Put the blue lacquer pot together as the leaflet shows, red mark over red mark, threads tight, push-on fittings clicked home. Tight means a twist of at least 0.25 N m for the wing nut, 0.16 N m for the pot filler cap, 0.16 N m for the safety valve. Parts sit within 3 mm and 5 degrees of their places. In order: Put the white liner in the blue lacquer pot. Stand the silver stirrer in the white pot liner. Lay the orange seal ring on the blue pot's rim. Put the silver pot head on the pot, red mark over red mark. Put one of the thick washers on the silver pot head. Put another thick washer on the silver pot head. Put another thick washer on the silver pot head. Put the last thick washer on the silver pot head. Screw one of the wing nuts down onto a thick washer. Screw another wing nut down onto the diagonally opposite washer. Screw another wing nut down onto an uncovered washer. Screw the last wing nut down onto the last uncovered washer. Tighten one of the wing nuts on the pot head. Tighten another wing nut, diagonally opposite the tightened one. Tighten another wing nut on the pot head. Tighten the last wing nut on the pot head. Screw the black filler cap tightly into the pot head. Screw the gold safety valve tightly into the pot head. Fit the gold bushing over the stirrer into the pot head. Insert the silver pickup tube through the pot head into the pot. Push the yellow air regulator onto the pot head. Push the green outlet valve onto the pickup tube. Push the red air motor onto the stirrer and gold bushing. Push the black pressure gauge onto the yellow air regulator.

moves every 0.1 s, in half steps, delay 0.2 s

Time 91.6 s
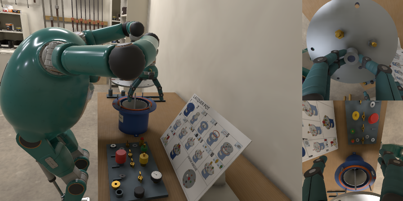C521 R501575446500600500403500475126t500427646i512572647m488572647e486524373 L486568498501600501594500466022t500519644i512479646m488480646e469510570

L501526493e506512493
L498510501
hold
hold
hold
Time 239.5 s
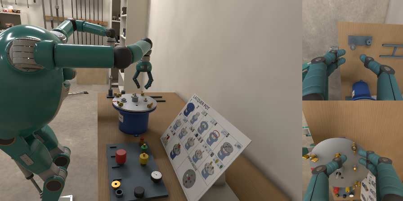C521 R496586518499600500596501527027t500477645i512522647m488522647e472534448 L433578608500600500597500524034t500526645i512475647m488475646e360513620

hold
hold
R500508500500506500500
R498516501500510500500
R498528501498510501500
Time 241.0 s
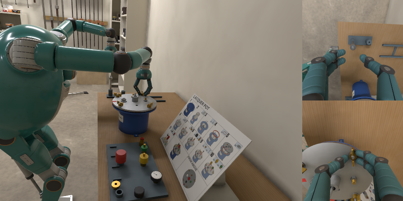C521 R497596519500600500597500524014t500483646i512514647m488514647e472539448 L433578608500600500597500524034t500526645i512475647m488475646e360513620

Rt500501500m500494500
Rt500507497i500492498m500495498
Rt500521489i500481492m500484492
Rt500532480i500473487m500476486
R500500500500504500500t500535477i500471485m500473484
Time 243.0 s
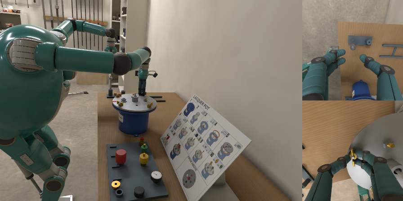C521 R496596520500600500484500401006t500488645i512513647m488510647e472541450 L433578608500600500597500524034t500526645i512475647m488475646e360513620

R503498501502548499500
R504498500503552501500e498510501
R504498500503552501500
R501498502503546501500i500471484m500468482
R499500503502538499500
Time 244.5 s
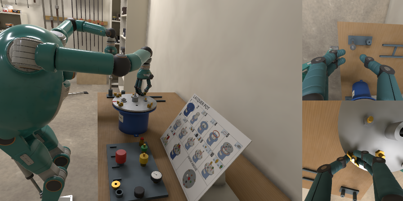C521 R497596520500600500417500444007t500487645i512505644m488517648e471542450 L433578608500600500597500524034t500526645i512475647m488475646e360513620

R494500507i500495498m500459477
R495500504501504502500
R496500502501512502500
R497500499500522500500
R499500498502530499500i500496498m500458475
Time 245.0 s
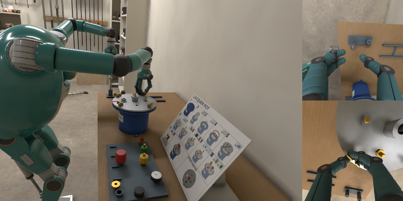C521 R498596519499600500414499449003t500488645i512500642m488518648e471543450 L433578608500600500597500524034t500526645i512475647m488475646e360513620

R499500498502534499500i500497499m500462480
R499500498500526500500
hold
Ri500498500m500461479
hold
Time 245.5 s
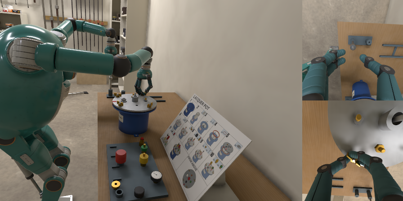C521 R498596519499600500407499464004t500488645i512499643m488519648e471543450 L433578608500600500597500524034t500526645i512475647m488475646e360513620

Rt500526486i500499500m500469486
R499498498t500509497m500489497
R499496498t500499500i500501500m500501500
R499496498t500498500i500503500m500502500
R499492498t500497499i500504500m500503499
R499472498t500497499i500506500m500503499
R499450494t500489499i500521503m500508498
R500438467500498500500t500484499i500524503m500511497
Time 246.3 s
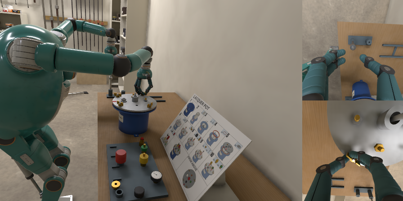C521 R498594519499600500406499466013t500483646i512502642m488523649e472541449 L433578608500600500597500524034t500526645i512475647m488475646e360513620

R500442436500494500500t500489500i500521503m500506498
R503462411500484500500m500501500
R503486400500472500500t500500501e511484398
R503502395498464501500i500503501e504488393
R503506395498460501500
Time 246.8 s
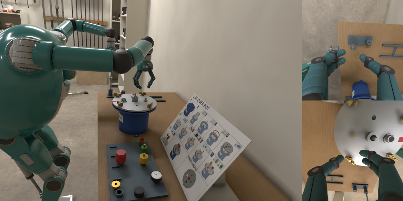C521 R498581504500600500409500458042t500469645i512526646m488531647e475535431 L433578608500600500597500524034t500526645i512475647m488475646e360513620

R503514395498458501500t500501500m500499500
R503514395500456500500
R501518396499454503500
R502520398498452501500
R504522397498452501500
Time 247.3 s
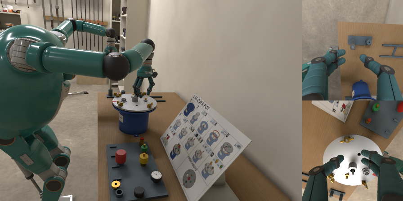C521 R499584475501600500432501427042t500470646i512529647m488529647e471536403 L433578608500600500597500524034t500526645i512475647m488475646e360513620

R504524397500452500500
R504526397500450500500
R502526398498450501500
R503528400498450501500
R503530400498450501500
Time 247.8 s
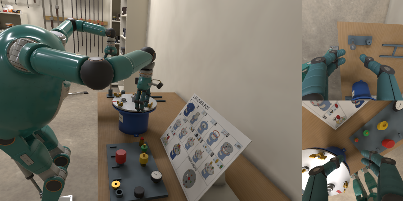C521 R499591447500600500472500404041t500470646i512529647m488529647e460536381 L433578608500600500597500524034t500526645i512475647m488475646e360513620

R503532400500448500500
R503532400500448500500
R503532400498450501500
R503534402497452499500
R503538402499452498500
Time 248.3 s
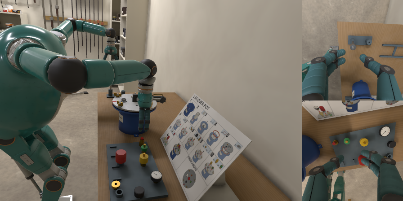C521 R500599419500600500519500402041t500470646i512529647m488529647e446533366 L433578608500600500597500524034t500526645i512475647m488475646e360513620

R502538403500452500500
R502540403500452500500
R502544404500454500500
R501548407498460501500
R502552413498466501500
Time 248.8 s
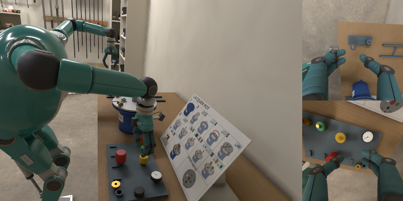C521 R500610393500600501559500419041t500470646i512529647m488529647e436530359 L433578608500600500597500524034t500526645i512475647m488475646e360513620

R502552433499476498500
R502544457499486498500
R500526480
hold
R500500500
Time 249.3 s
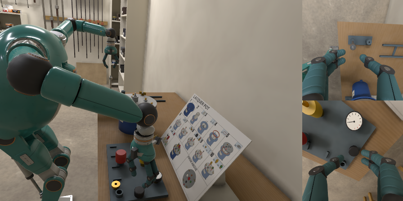C521 R501622375500600500576500435041t500470646i512529647m488529647e435533357 L433578608500600500597500524034t500526645i512475647m488475646e360513620

hold
R500502500
R501514502
R499530503
R500538500
R499538498
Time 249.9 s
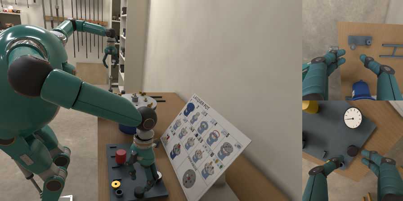C521 R501625375500600500576500435041t500470646i512529647m488529647e435535357 L433578608500600500597500524034t500526645i512475647m488475646e360513620

R499530498
R498522501
hold
R502502499
R502500499
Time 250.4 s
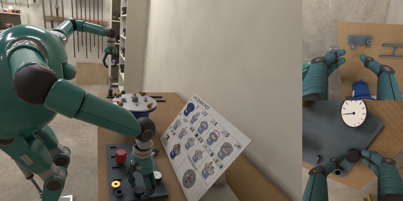C521 R500633375500600500576500435041t500470646i512529647m488529647e436539358 L433578608500600500597500524034t500526645i512475647m488475646e360513620

Rt500505500i500495500m500494500
hold
Rt500505500i500495500m500494500
Rt500505500i500495500m500494500
Rt500505500i500495500m500494500
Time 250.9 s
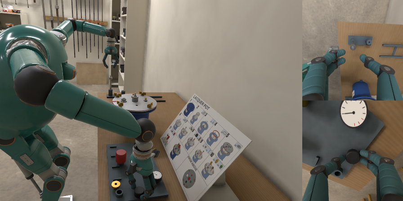C521 R501633375500600500576500435032t500475646i512524647m488524647e436539358 L433578608500600500597500524034t500526645i512475647m488475646e360513620

Rt500501500i500499500m500498500
Rt500506498i500496499m500495498
Rt500511496i500493497m500492497
Rt500514495i500490497m500489496
Ri500490497
Rt500514496i500490497m500489497
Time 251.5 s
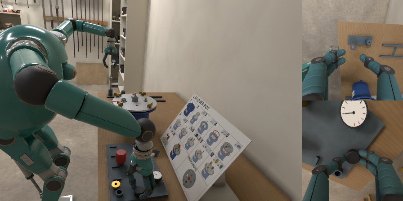C521 R501633375500600500576500435028t500477645i512522647m488522647e436539358 L433578608500600500597500524034t500526645i512475647m488475646e360513620

hold
hold
R499482503
R497462508
R494444529500498500500
R488438556501492502500
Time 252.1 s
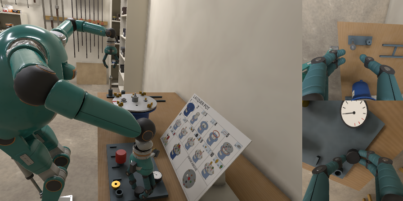C521 R501630375500600500576499435027t500477646i512522647m488522647e436537358 L433578608500600500597500524034t500526645i512475647m488475646e360513620

R486440575501480502500
R482448585500470500500
R482454590500462500500
R482456590501456502500
R481460592501452502500e522498514
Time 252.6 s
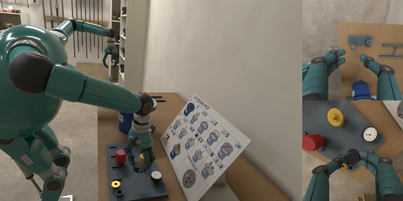C521 R497615393500600500586500449027t500477646i512522647m488522647e436531358 L433578608500600500597500524034t500526645i512475647m488475646e360513620

R481462594500448500500
R481464594500446500500
R480464595500446500500
R480464595500444500500
R480466595501442502500
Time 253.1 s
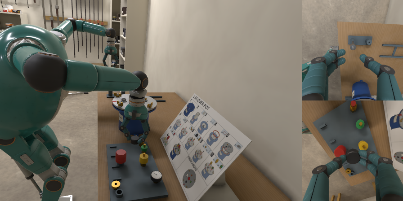C521 R492604418500600500600500495027t500477646i512522647m488522647e444533364 L433578608500600500597500524034t500526645i512475647m488475646e360513620

R480468595501442502500
R480470595500442500500
R480470595500442500500
R480470597500442500500
R480472597500442500500e551504578
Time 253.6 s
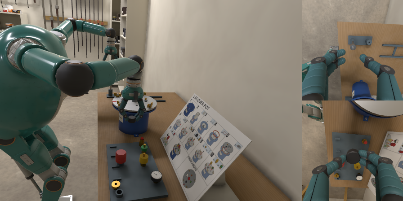C521 R486595444500600500588500548027t500477646i512522647m488522647e457539377 L433578608500600500597500524034t500526645i512475647m488475646e360513620

R480474597500440500500e548500581
R480474597500442500500e544500586
R479476598500444500500
R480478595500446500500
R482486590500452500500
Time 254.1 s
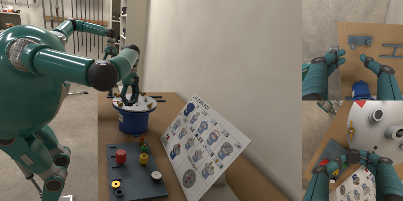C521 R481588471500600500549500587027t500477646i512522647m488522647e470539400 L433578608500600500597500524034t500526645i512475647m488475646e360513620

R485496573500468500500
R489504549500482500500
R496504524
hold
hold
